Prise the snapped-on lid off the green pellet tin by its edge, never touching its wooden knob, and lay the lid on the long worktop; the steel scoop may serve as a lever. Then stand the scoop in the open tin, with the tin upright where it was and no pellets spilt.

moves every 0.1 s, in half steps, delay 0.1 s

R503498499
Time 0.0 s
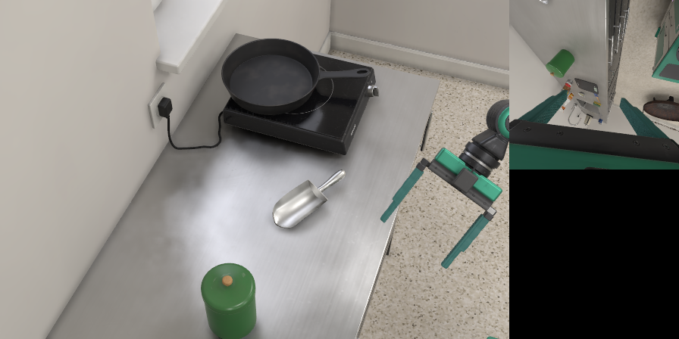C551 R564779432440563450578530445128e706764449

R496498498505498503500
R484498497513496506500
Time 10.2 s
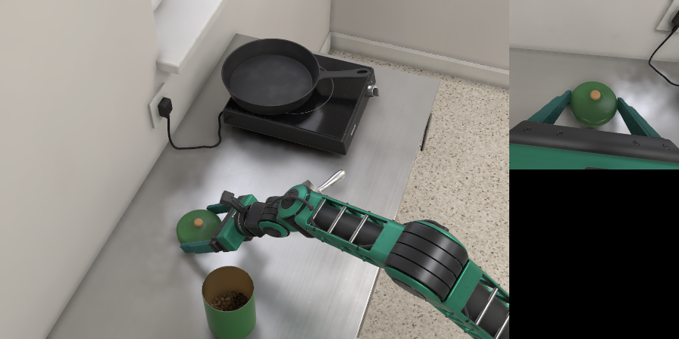C551 R453842486433565536547500588110e563740397

hold
R503498499500500500518
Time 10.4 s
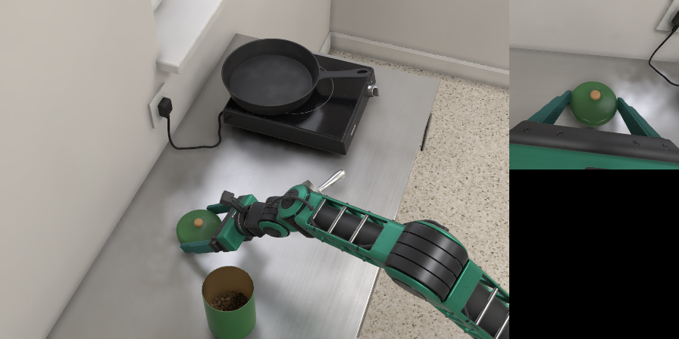C551 R453842486433565536547500588110e563740397

hold
hold
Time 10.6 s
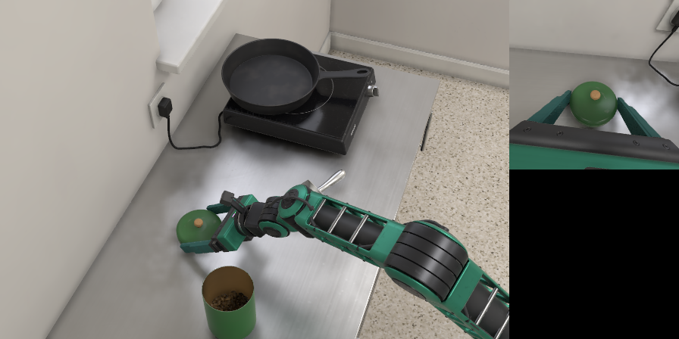C551 R453842486433565536547500588110e563740397

hold
hold
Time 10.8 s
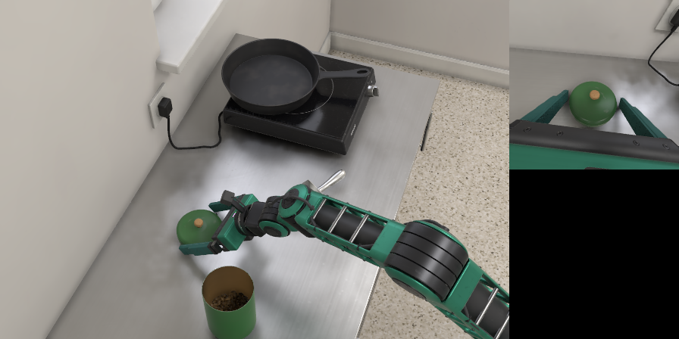C551 R454842486433565536547500588128e563739397

hold
R499496497
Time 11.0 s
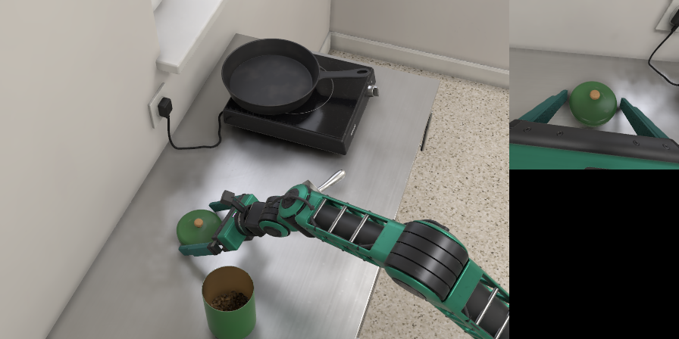C551 R454842486433565536547500588128e563739397

R499486497
R501470498
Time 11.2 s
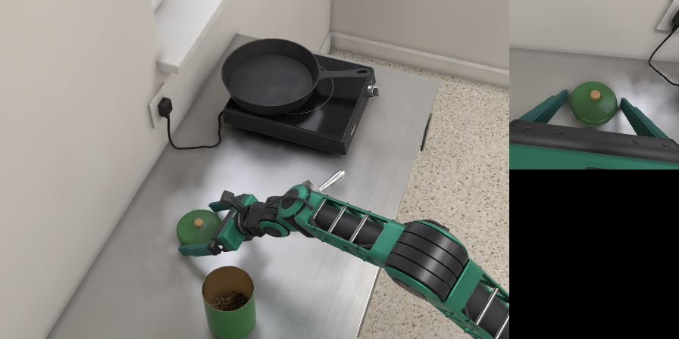C551 R453842486433565535547500588128e564739397

R511444501497504503500
R524426505489510504500
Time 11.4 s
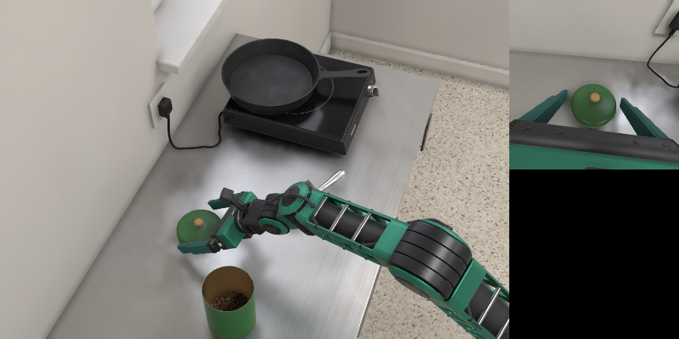C551 R454836486433565536548501588128e567737397

R554424512478520510500
R581432520466530515492
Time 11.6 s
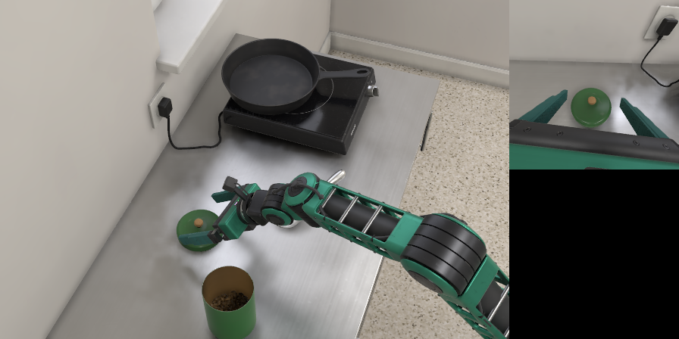C551 R459828487433566535554510584128e574732398

R603446525459536518500
R615458528454540519476
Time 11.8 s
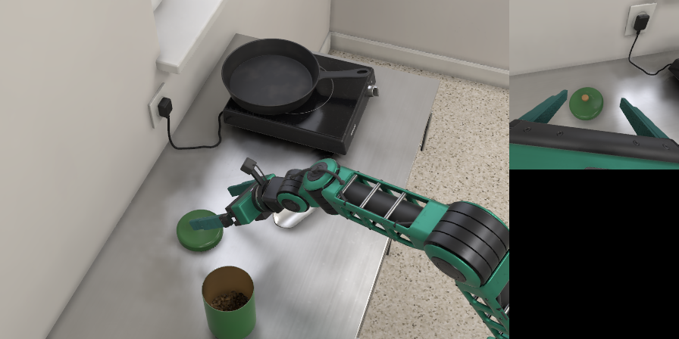C551 R473822491434567534566530569127e584727400

R618466530452540518500
R620472531453542516473e540486523
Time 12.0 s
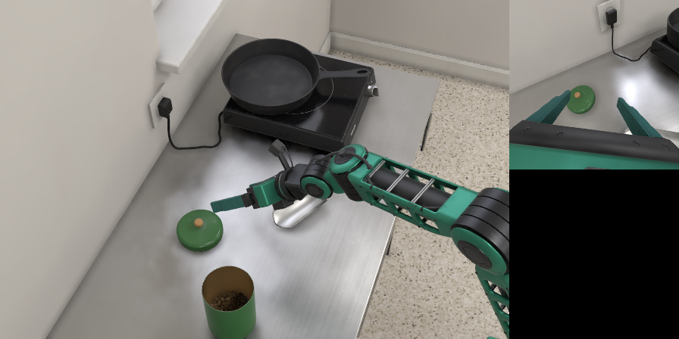C551 R482819493434568532571542557104e593723402

R624476533453542516500e536490519
R621480529453542516482
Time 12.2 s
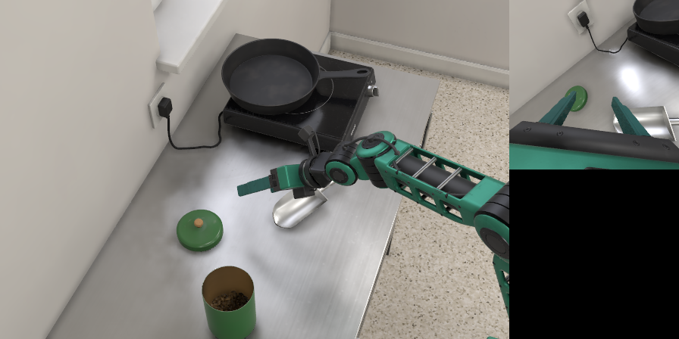C551 R495817496435569531575555536087e601721403

R626484536453544516500
R625488533453544516484
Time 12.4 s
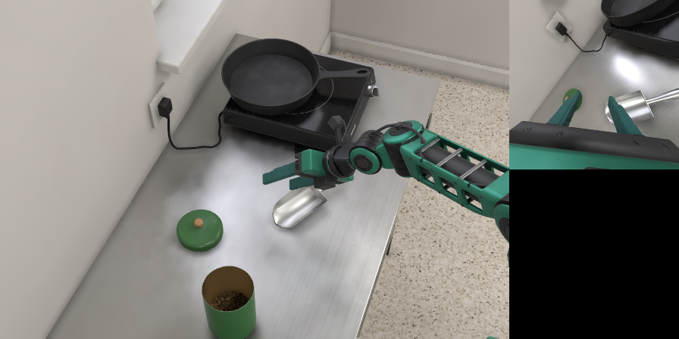C551 R509815501435571529576564513069e608719404

R623496534454544514500
R626500538454546514494
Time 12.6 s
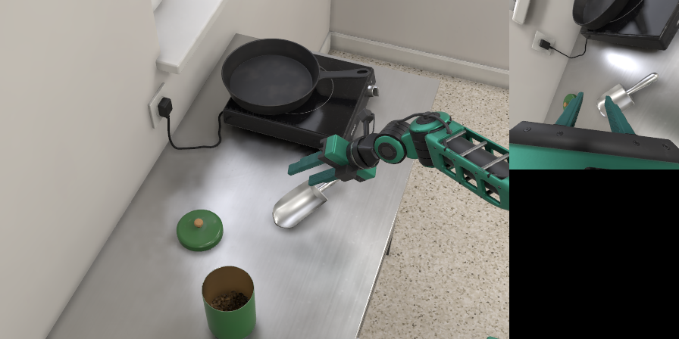C551 R522814504436572528572568489053e613718406

R616512536457544513500
R609522535461540513500
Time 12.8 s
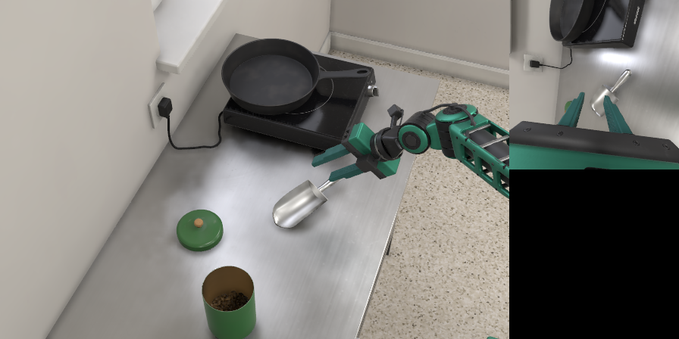C551 R534816508437573526564568465047e616718407

R584536532472528509500
R560544528480518506500
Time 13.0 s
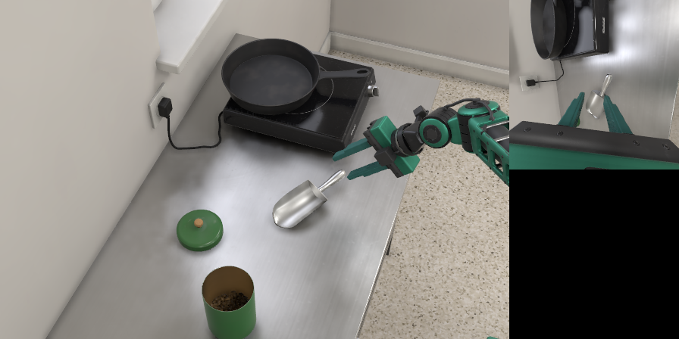C551 R545821513437574525556565449047e615719411

R536540519488510501500
R516526509
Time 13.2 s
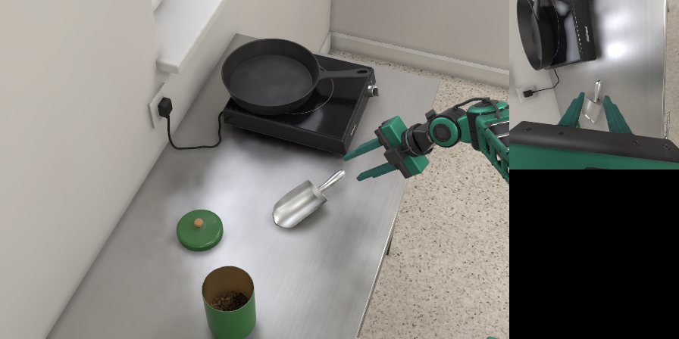C551 R548824514438574524554564445047e612720415

R505512504500500500500
hold
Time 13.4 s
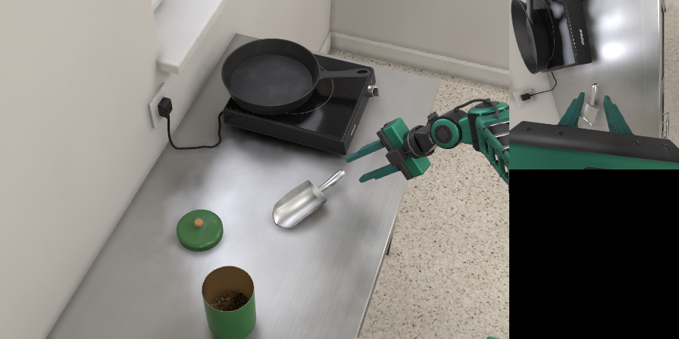C551 R548826515437574524554564445047e611721417

hold
hold
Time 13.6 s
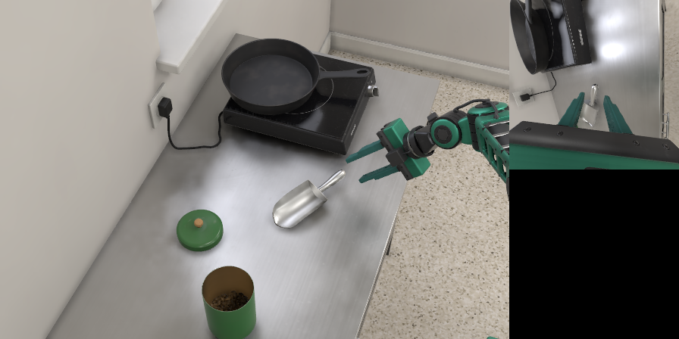C551 R548826515437574524554564445047e611721417

hold
hold
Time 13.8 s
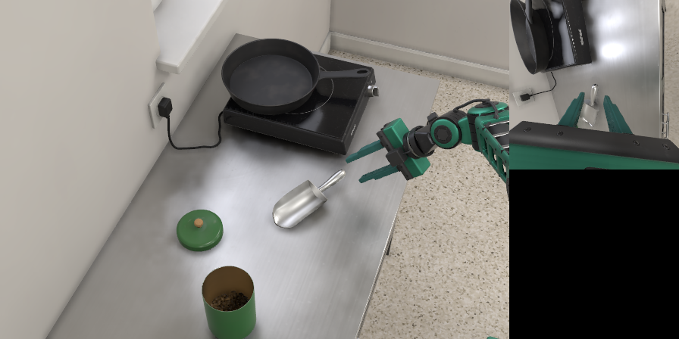C551 R548826515438574524554564445047e611721417

hold
R502498501
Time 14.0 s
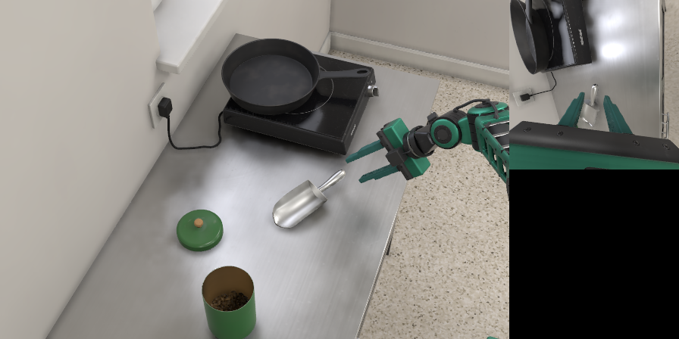C551 R548826515438574524554564445047e611721417

hold
hold
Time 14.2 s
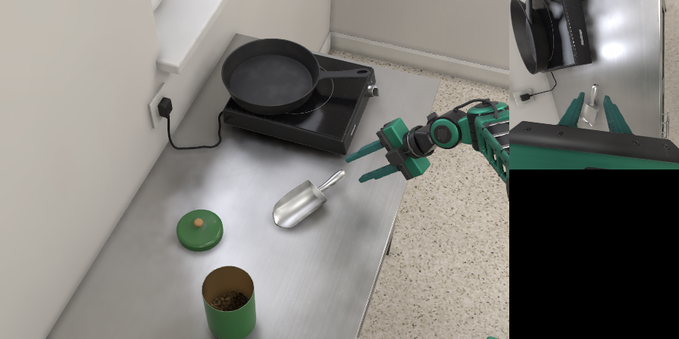C551 R548826515438574524554564445047e611721417

R501498498500500500496
R497504501
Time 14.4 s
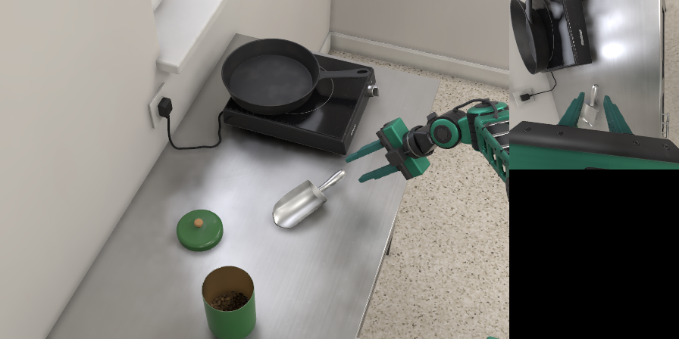C551 R548826515438574524554564445047e611721417

R492510503500500500491
R483522508e447520529
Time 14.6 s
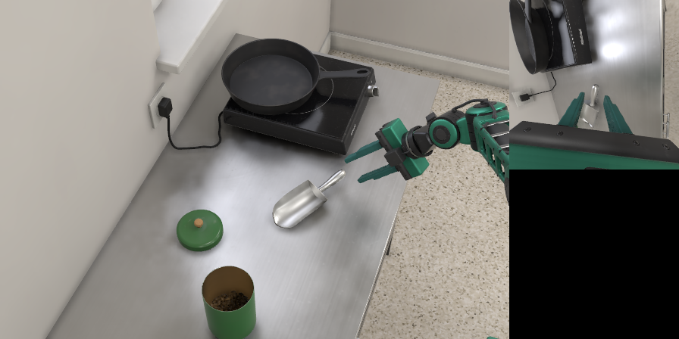C551 R547827516438574524554564445038e609721418

R475530511
R471536511
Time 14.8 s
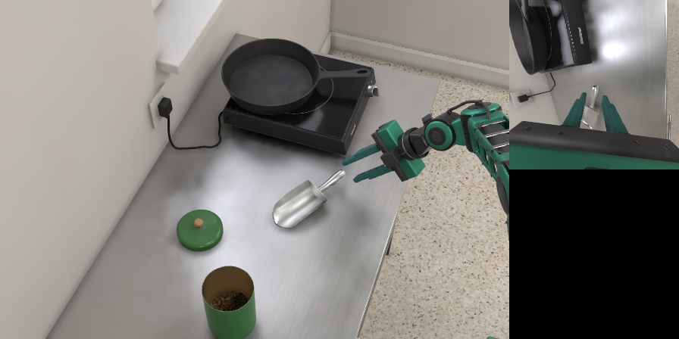C551 R544831517438574524554563445038e605723420

R473534510
R476530509
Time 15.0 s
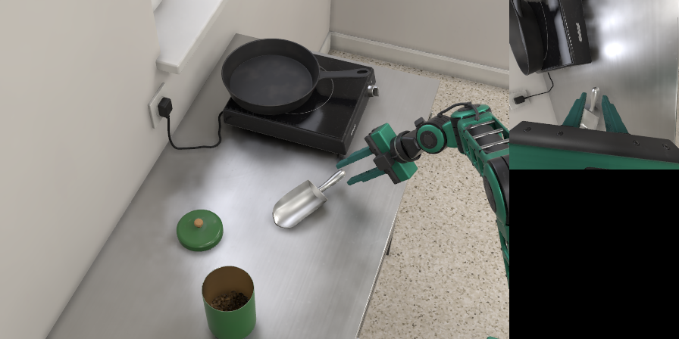C551 R541835518438574524554563445038e602725423

R481522509
R489514506
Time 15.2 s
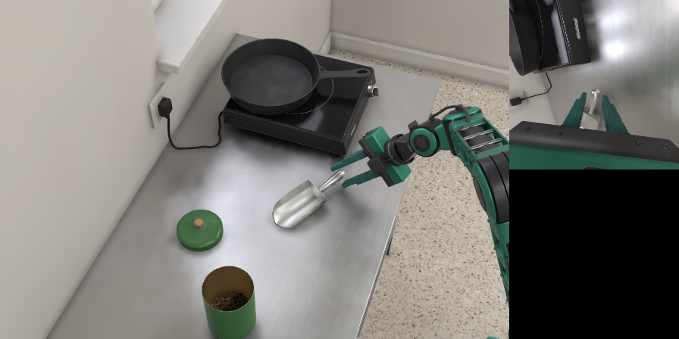C551 R538838519438574524554563445038e599726425

R495508502
R500502500
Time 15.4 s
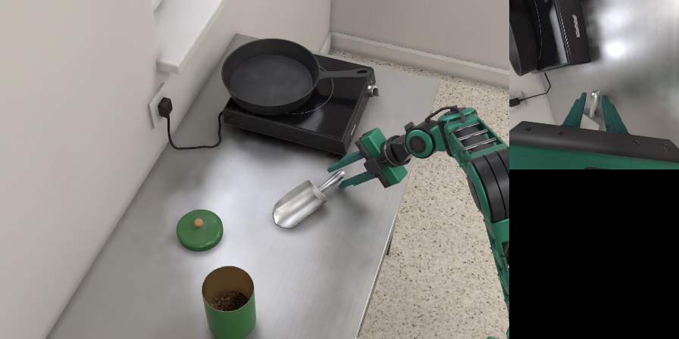C551 R537839520438574524554564445038e598727426

hold
R503498499502500501475
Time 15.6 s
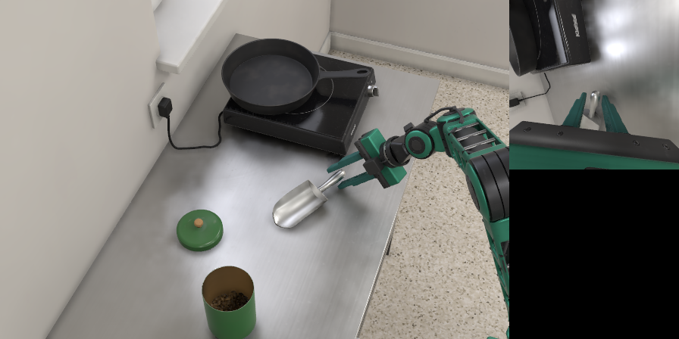C551 R537839520438574524554564445038e598727426

hold
R503496499500500500500
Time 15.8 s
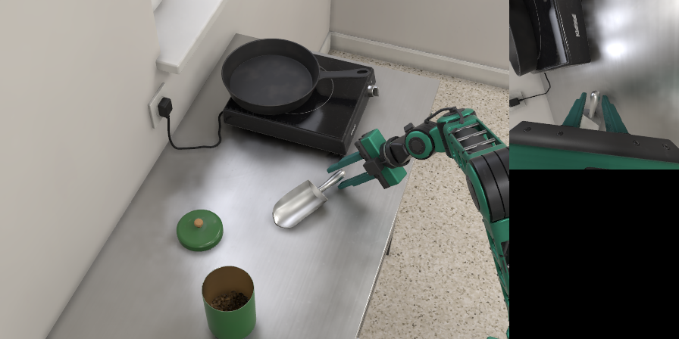C551 R537839520437574525554564446026e598727426

hold
hold
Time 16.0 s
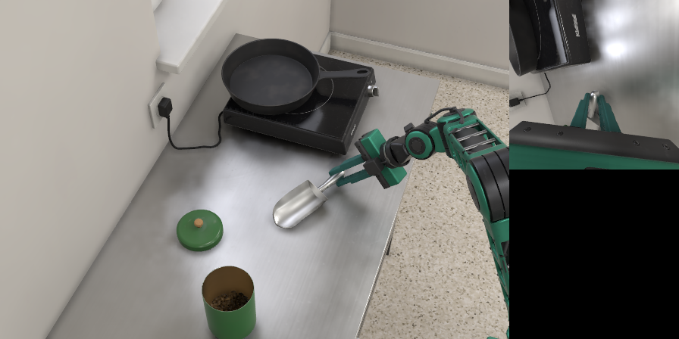C551 R537839520438574525554564445021e598727426

hold
R503488499500500500490
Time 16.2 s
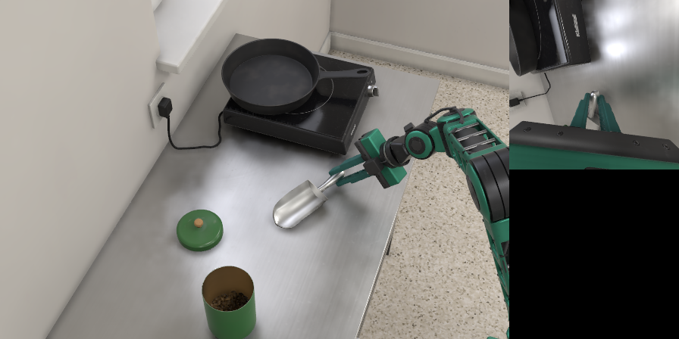C551 R537839520438574525554564445021e598727426

R501472498
R500444496504494500500
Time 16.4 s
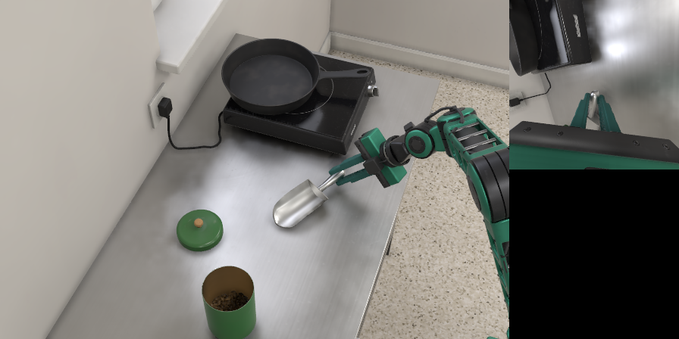C551 R537836519438574525555564445021e599726424

R495418491511486501500
R487398481518476499500
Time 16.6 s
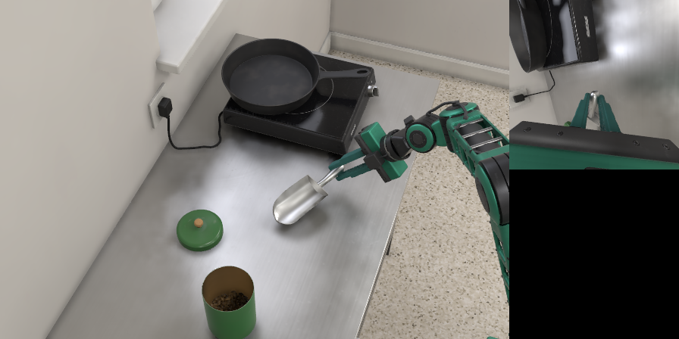C551 R536828519437574524557566451021e603724421

R476388467526466496500
R464390453530460496500
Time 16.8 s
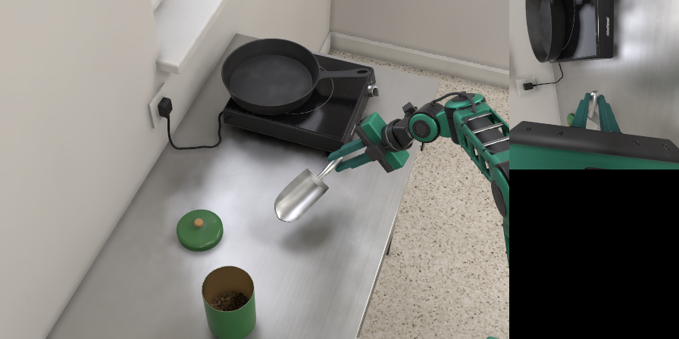C551 R533813514435572523565569469021e609721415

R453394443532458497500
R446400436534460498500
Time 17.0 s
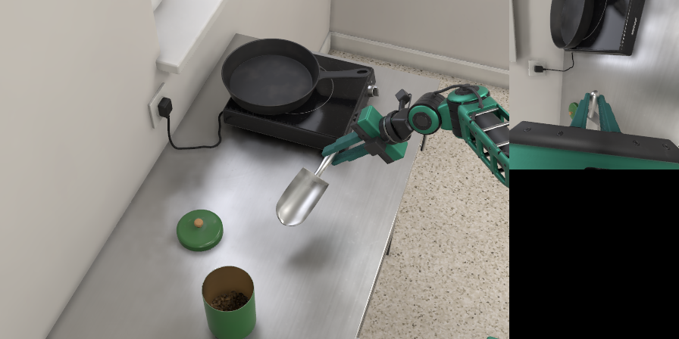C551 R529805510433571521569571484021e614718410

R442404429536460499500
R438408423536458499500
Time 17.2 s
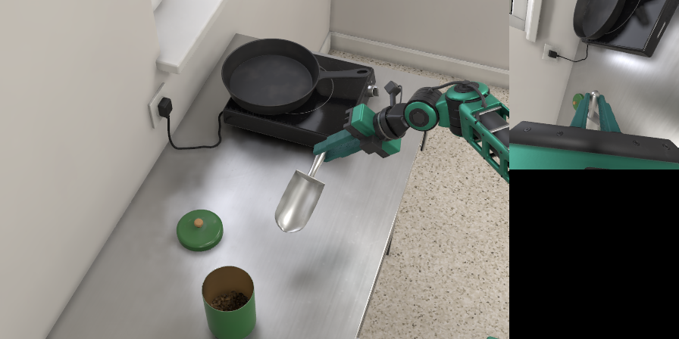C551 R522795502430568520571571504021e620717404

R437418421535460501500
R435422417535462501500
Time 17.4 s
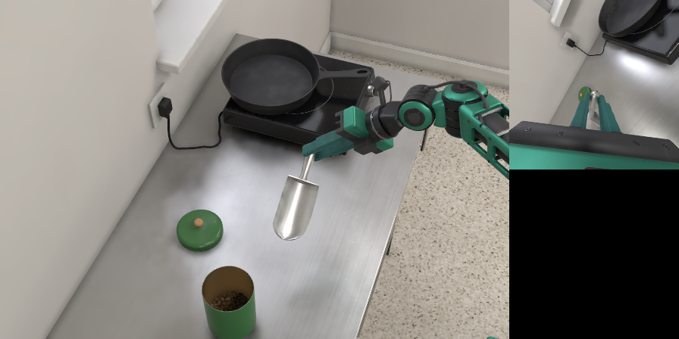C551 R515786494427566518569568524021e625716401

R433424416538462500500
R430428413538462500500
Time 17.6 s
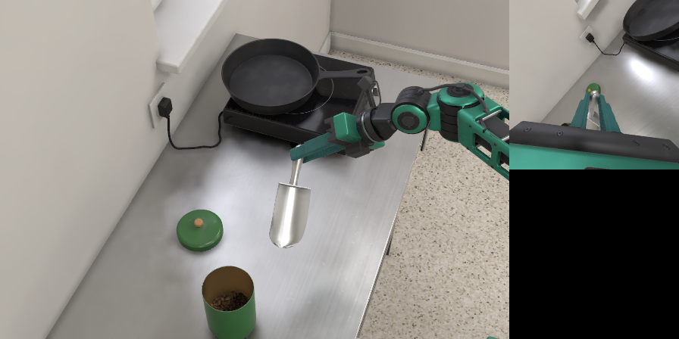C551 R508778485425564517564563544021e630715398

R430432413537462501500
R429438410539462502500
